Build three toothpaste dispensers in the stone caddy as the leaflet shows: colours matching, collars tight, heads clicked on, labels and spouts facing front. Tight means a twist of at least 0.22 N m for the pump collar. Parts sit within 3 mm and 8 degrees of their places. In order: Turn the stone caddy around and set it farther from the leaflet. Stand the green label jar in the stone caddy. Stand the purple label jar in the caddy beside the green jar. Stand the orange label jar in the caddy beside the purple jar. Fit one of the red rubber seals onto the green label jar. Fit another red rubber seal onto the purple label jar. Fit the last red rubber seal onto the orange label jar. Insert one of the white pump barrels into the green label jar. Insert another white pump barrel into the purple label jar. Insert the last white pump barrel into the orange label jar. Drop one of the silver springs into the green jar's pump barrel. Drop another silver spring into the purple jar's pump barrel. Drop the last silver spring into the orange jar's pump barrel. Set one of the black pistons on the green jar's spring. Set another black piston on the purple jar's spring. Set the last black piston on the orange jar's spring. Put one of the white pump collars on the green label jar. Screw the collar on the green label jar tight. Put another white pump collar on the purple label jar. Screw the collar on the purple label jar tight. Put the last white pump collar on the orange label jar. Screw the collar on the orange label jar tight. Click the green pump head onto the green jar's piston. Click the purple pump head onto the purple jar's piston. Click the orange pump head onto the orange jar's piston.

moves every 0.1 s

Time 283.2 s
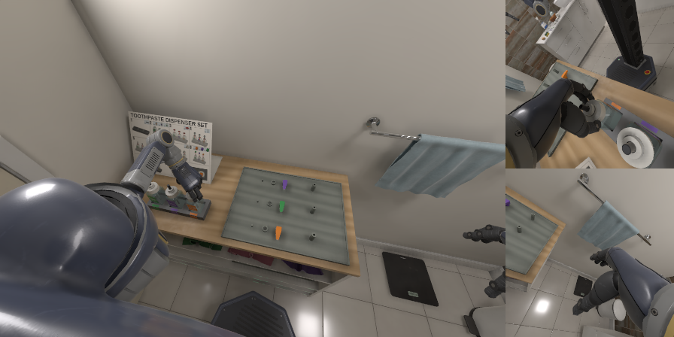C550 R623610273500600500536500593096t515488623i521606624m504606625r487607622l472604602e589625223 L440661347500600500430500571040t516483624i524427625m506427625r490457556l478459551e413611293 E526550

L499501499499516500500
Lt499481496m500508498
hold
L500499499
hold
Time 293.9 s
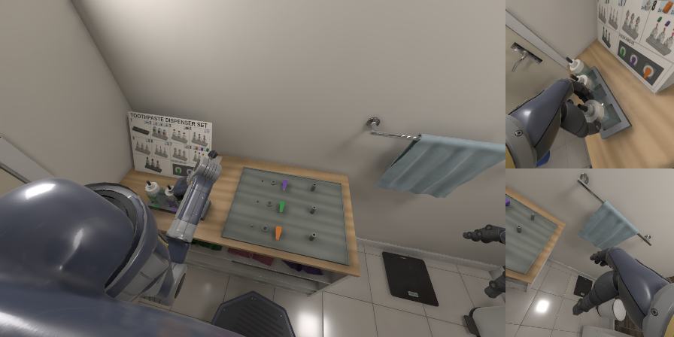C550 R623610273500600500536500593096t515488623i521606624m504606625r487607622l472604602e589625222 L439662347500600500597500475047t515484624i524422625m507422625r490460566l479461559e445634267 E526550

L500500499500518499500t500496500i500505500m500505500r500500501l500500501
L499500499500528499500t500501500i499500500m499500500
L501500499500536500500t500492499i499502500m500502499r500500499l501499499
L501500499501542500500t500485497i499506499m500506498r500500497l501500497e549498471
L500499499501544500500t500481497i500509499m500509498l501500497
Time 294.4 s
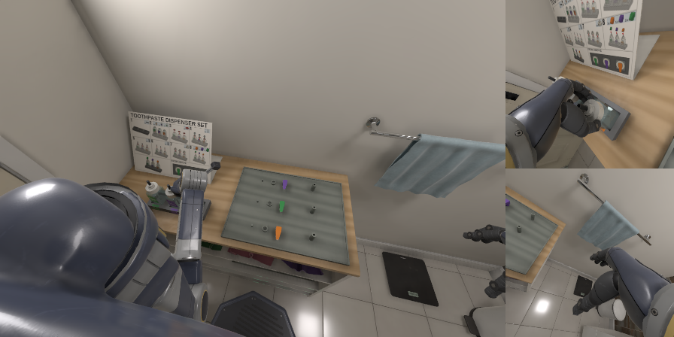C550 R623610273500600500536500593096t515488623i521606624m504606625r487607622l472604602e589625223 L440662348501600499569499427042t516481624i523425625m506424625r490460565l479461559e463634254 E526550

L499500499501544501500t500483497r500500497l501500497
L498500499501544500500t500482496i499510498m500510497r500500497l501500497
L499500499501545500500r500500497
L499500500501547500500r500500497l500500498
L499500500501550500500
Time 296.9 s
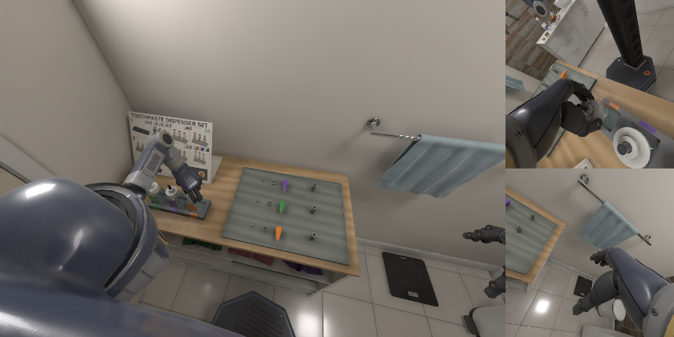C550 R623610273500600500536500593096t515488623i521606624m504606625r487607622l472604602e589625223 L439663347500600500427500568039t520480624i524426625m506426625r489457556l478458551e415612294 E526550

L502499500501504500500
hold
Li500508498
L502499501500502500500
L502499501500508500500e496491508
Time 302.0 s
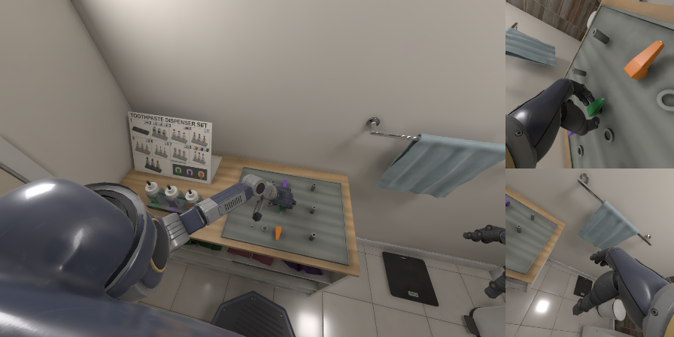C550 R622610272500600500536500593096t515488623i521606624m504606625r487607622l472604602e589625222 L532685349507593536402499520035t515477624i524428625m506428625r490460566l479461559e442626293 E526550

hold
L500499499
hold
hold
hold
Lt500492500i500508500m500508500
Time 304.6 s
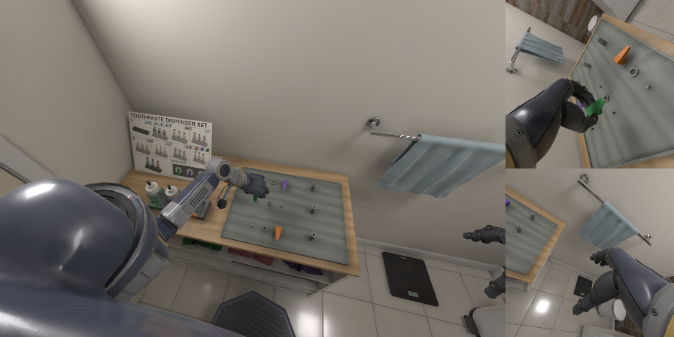C550 R623610273500600500536500593096t515488623i521606624m504606625r487607622l472604602e589625222 L501664351507593536402499521017t515469624i524437625m506437625r490458556l478459551e429626282 E526550

L442479503e475491491
L441479503498501500500
L441480503
L441480503498500501500
L441481503498500501500
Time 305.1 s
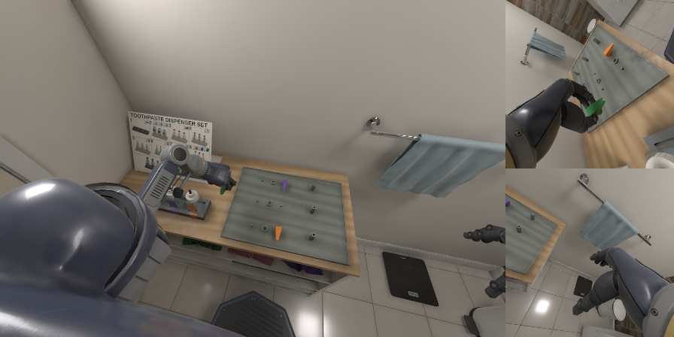C550 R623610273500600500536500593096t515488623i521606624m504606625r487607622l472604602e589625223 L469653353507594533402500521017t515469624i524437625m506437625r490458556l478459551e416621276 E526550

L441481503e477482499
L441482503499501501500
L440483503498501501500
L441484503
L441485503499500500500
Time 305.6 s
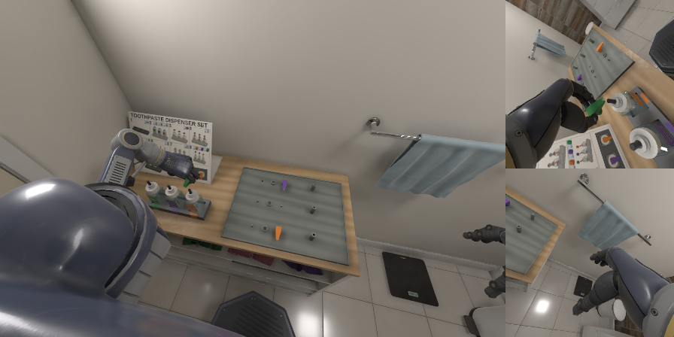C550 R623610273500600500536500593096t515488623i521606624m504606625r487607622l472604602e589625223 L436643355507595531403500523017t515469624i524437625m506437625r490458556l478459551e405611275 E526550

L440487503499500500500e481476506
L440488503499500501500e481474508
L441490502499500501500e484475510
L442494502e487476513
L450501502e491479514
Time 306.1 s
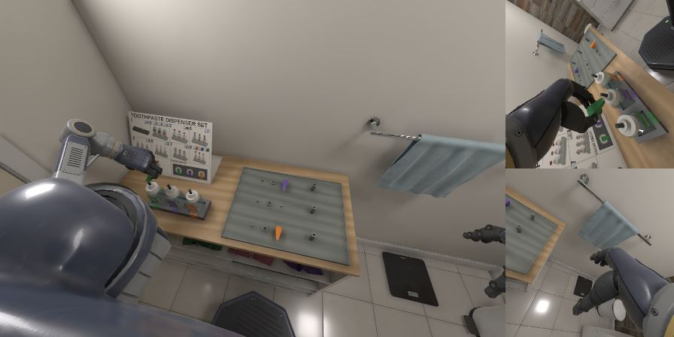C550 R623610273500600500536500593096t515488623i521606624m504606625r487607622l472604602e589625223 L403639357507595529403500523017t515469624i524437625m506437625r490458556l478459551e396598280 E526550

L464509502
L479511500
L492506499
L499500499500500501500
hold
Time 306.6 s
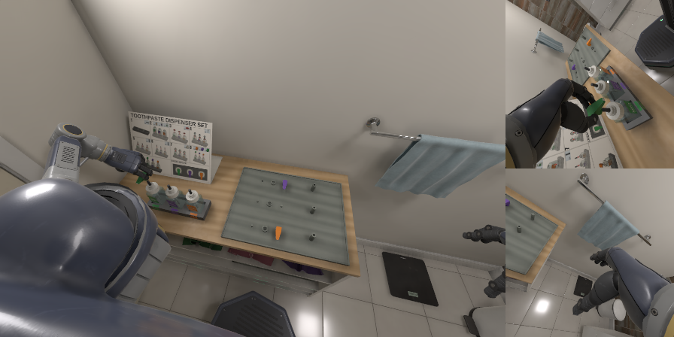C550 R623610273500600500536500593096t515488623i521606624m504606625r487607622l472604602e589625222 L395643358507596529403500523017t515469624i524437625m506437625r490458556l478459551e396595284 E526550

L501499498
hold
hold
L501500498
hold
hold
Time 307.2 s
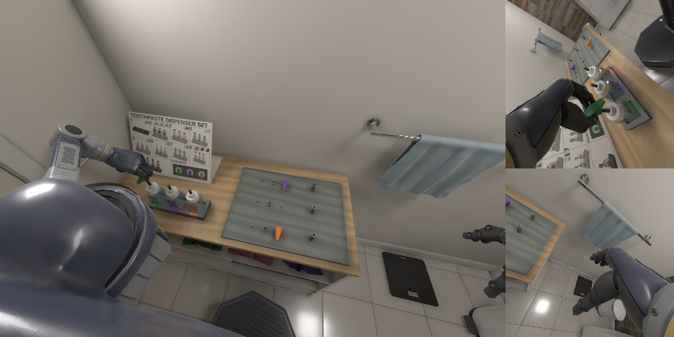C550 R623610273500600500536500593096t515488623i521606624m504606625r487607622l472604602e589625222 L395643357507596529403500523017t515469624i524437625m506437625r490458556l478459551e396595283 E526550

hold
L501502499499500502500
L501505498498500503500
L501506498
L501506499
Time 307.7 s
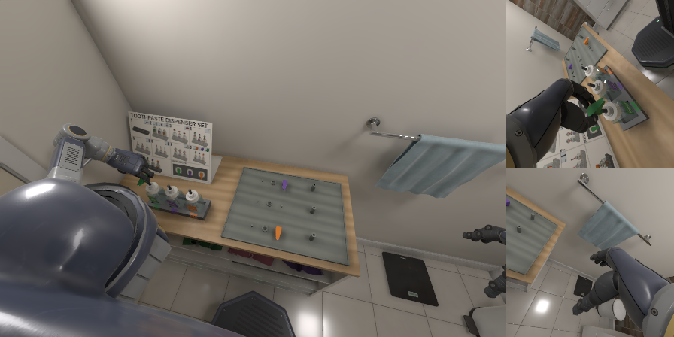C550 R623610273500600500536500593096t515488623i521606624m504606625r487607622l472604602e589625222 L396645357504596527403498523017t515469624i524437625m506437625r490458556l478459551e396595283 E526550

L501506499
L500507499
L500507499
L500507499
L500508499
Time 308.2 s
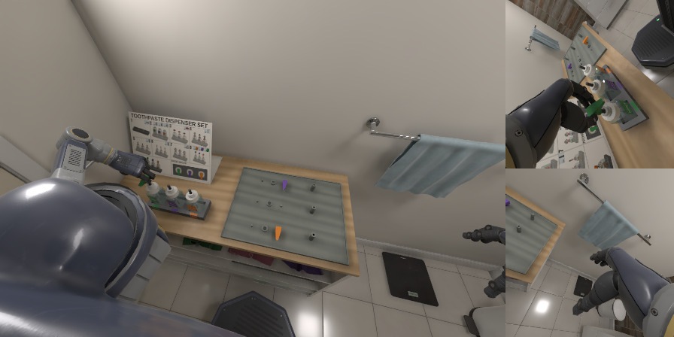C550 R623610273500600500536500593096t515488623i521606624m504606625r487607622l472604602e589625223 L395647358504596528403498523017t514469624i524437625m506437625r490458556l478459551e396596284 E526550

L500508499t504482494i498510497m500509497r500499500l500499500
L500505499
L499501499
L499498499
L500496499
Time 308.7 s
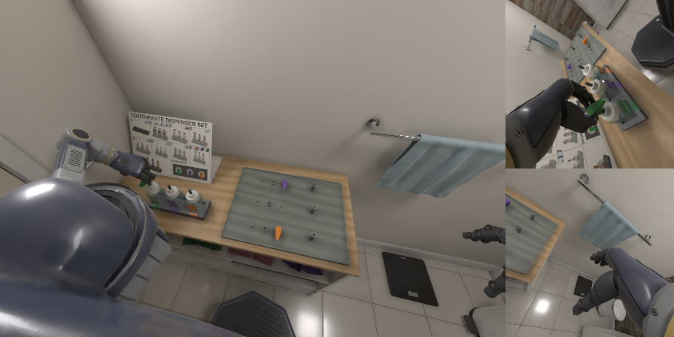C550 R623610273500600500536500593096t515488623i521606624m504606625r487607622l472604602e589625223 L396648357504596527403498523017t516469624i523437625m507437625r490457556l478458551e397596284 E526550

L500496499
hold
hold
L501497498
hold
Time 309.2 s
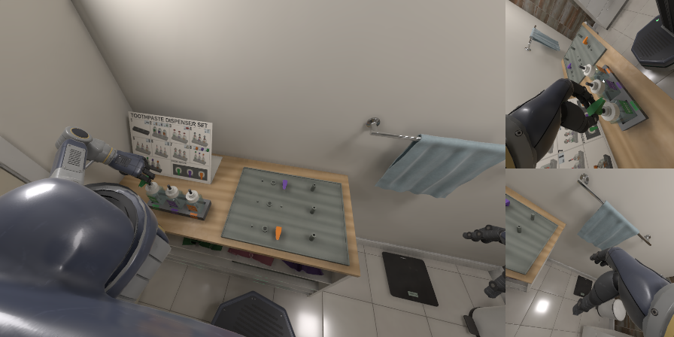C550 R623610273500600500536500593096t515488623i521606624m504606625r487607622l472604602e589625222 L396647357504596527403498523017t516469624i524437625m507437625r490457556l478458551e397596284 E526550

Lt501482494
Lt500486496i499508497m499507497
L500501499t500495499i500503499m500502499
L500502499500499500500t500501500i500499500m500499500
L501501498500500500500t501502500i500498500m500498500
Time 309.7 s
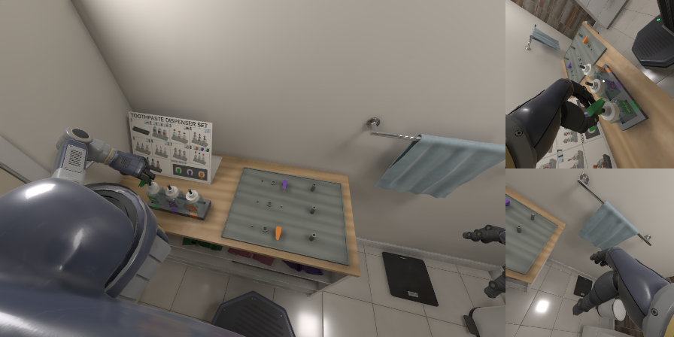C550 R623610273500600500536500593096t515488623i521606624m504606625r487607622l472604602e589625222 L395648357504596527403498522020t516471624i524436625m506436625r490457556l478458551e397597284 E526550

Lt501503500i500496500m500497500
Lt500504500i500496500m500496500
L501496499t499507500i500493500m500492500r500501502l501502502
L506483500t499506500r500502506l500501503
L514471501i500496500r500502506l501502505
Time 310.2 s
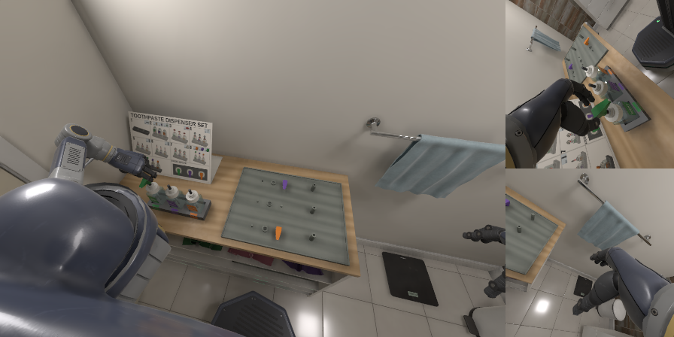C550 R623610273500600500536500593096t515488623i521606624m504606625r487607622l472604602e589625222 L398643357504596527403498523035t516478624i524428625m506428625r490459560l478459553e396596283 E526550

L533475503r500501502l500501503e499502495
L552487505501500499500r500500502l501502503e504511495
L562497506r500500502l501501503e511518498
L563503507501500499500r500501503e514519502
L562508507r500500502e515518504
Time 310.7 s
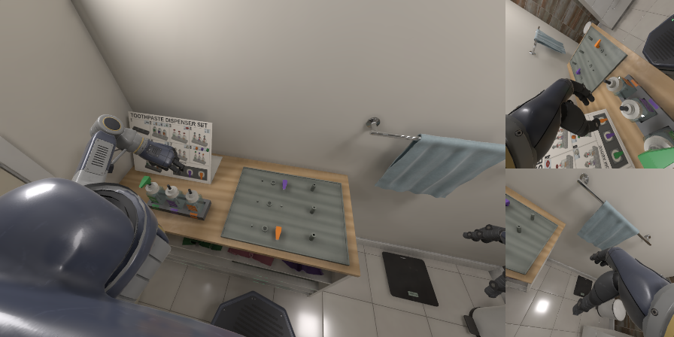C550 R623610273500600500536500593096t515488623i521606624m504606625r487607622l472604602e589625223 L427639361504596528403498523037t515479624i524427625m506427625r490460564l479461558e400602282 E526550

L561510506502499499500r500500502l500500501e515517506
L561511506e516516507
L561512506502500499500e518514511
L561513506502500498500e519513513
L560514506e519511514
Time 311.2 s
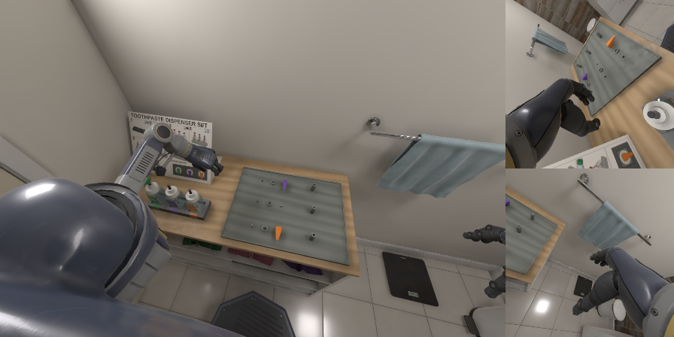C550 R623610273500600500536500593096t515488623i521606624m504606625r487607622l472604602e589625222 L461646365506595530402499522037t515479624i524427625m506427625r490460566l479461559e409610287 E526550

L560515506502500499500e520510516
L560516506e521508518
L559517506502500499500e523507519
L559517507502499499500e525505520
L559518507502499499500e527503521
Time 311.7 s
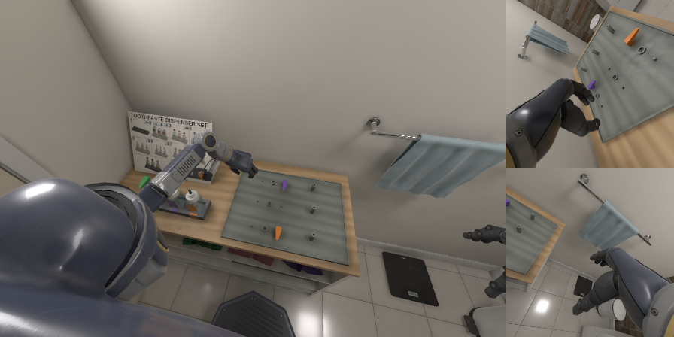C550 R623610273500600500536500593096t515488623i521606624m504606625r487607622l472604602e589625222 L495656369506594533402499521037t515479624i524427625m506427625r490460566l479461559e421614298 E526550

L558519506502500499500e529502522
L558520506502500499500e531500523
L558520507502500499500e535498524
L556521508502500499500e539496522
L553522507e541495520
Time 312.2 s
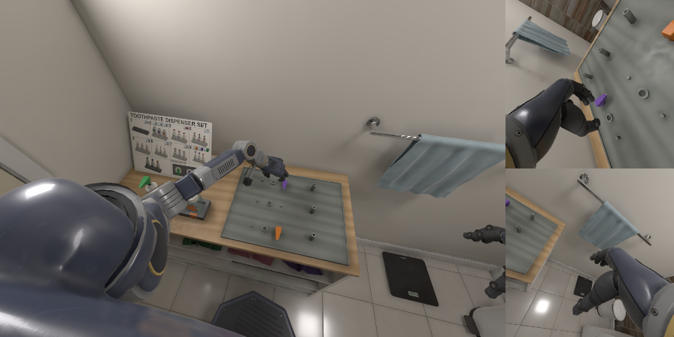C550 R622610272500600500536500593096t515488623i521606624m504606625r487607622l472604602e589625222 L527668373508594534402500521037t515479624i524427625m506427625r490460566l479461559e440613311 E526550

L543520505e536495515
L530516504e529497509
L514509502e516498504
L503502501
hold
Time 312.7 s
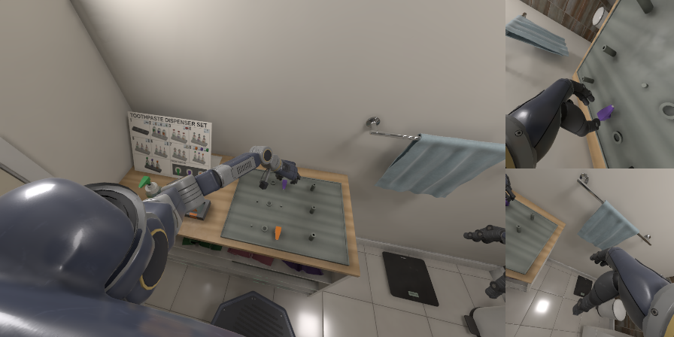C550 R622610272500600500536500593096t515488623i521606624m504606625r487607622l472604602e589625222 L538674374508593535402500521037t515479624i524427625m506427625r490460566l479461559e452612315 E526550

hold
hold
hold
L498500500
L498499501
L498499500
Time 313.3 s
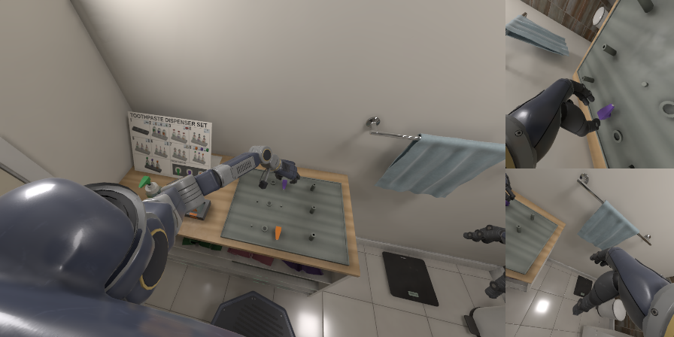C550 R622610272500600500536500593096t515488623i521606624m504606625r487607622l472604602e589625222 L538674375508593535402500521037t515479624i524427625m506427625r490460566l479461559e452612315 E526550

L499499499501500500500
hold
hold
L499509503498499500500
L499519507496499500500
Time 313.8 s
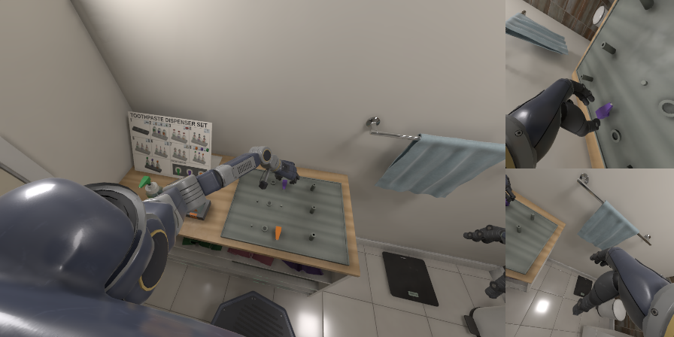C550 R622610272500600500536500593096t515488623i521606624m504606625r487607622l472604602e589625222 L538677376507594534402500520037t515479624i524427625m506427625r490460566l479461559e453612316 E526550

L500520507
L501516505
L500512503
L499508502
L499504501
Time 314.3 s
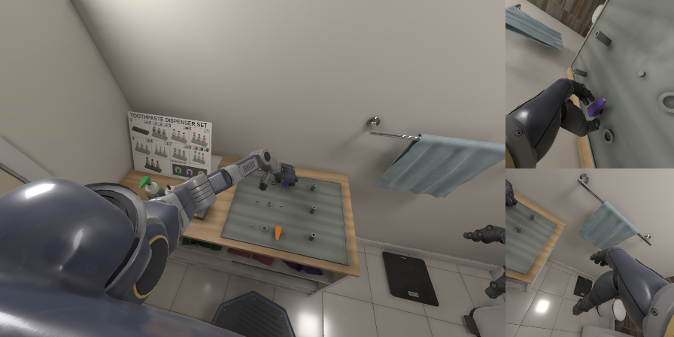C550 R622610272500600500536500593096t515488623i521606624m504606625r487607622l472604602e589625222 L538684379507594533402501520037t515479624i524427625m506427625r490460566l479461559e460611316 E526550

hold
hold
hold
Lt500492500i500508500m500508500
Lt500489500i500512500m500512500
Lt499489500i500512500m500512500
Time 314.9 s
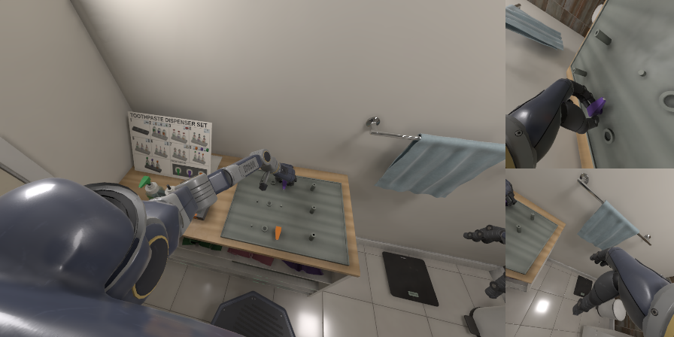C550 R622610272500600500536500593096t515488623i521606624m504606625r487607622l472604602e589625222 L538684379507594533402501520020t515471624i524435626m506436626r490460566l479461559e461611316 E526550

Lt499494500i500505500m500505500
Lt500498499m500502499
Lt501490497i499505498m499505497r500500498l500499499
Lt502482494i498509497m499509496r500500497l501500497
Lt502480493i498510496m499510495l501500497
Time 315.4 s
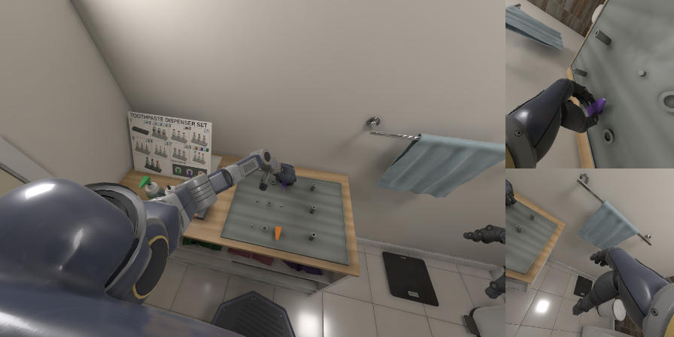C550 R622610272500600500536500593096t515488623i521606624m504606625r487607622l472604602e589625222 L538685379507594533402501520017t515469624i524437626m506437625r490460564l479461557e461611316 E526550

Lt502479493i498512496m500511495r500500497l501500497
Lt502480493r500500497
Lm500511496l500500498
Lr500500497l500500498
hold
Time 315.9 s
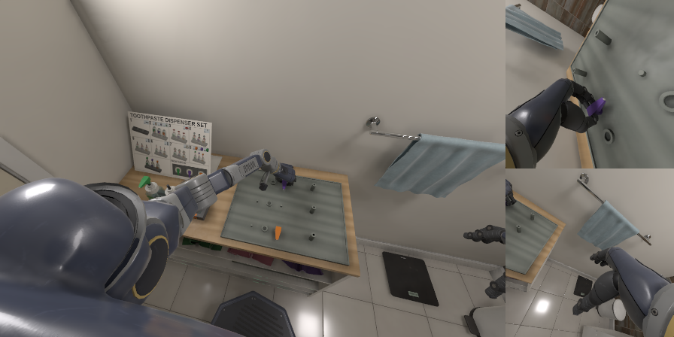C550 R622610272500600500536500593096t515488623i521606624m504606625r487607622l472604602e589625222 L538685379507594533402501520017t515469624i524437625m507438625r491460559l479461554e461611316 E526550

L496492498r499499497l500499498
L491479497
L477471495
L460470490r500499499l500499499e456503491
L449473488499500500500
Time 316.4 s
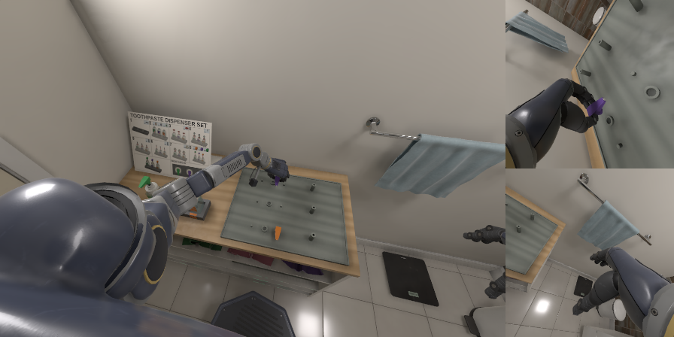C550 R622610272500600500536500593096t515488623i521606624m504606625r487607622l472604602e588625222 L526673376507594533402501520017t515469624i524437625m507438625r490459557l479459552e447613314 E526550

L445476487
L444478487499501501500r500498499l500499499
L444480486
L444481486498501500500e468501476
L443481486e470499477
